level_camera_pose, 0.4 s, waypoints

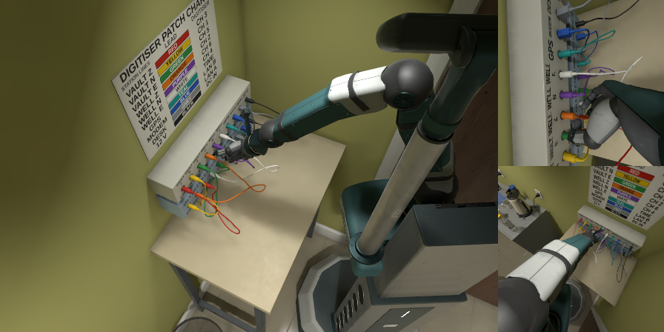R -133 906 666, -94 33 -8, 27 87 42, 14, tips 17 27 106, 17 68 107, 6 44 78. Base. Camera 2004, -3 82 57, 100 4 0
R467726417406533492527587542014t500500500i500500500m500500500 B500500500

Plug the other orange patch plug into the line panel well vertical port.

R471724415406533492527587542011t500501500i500498500m500500497
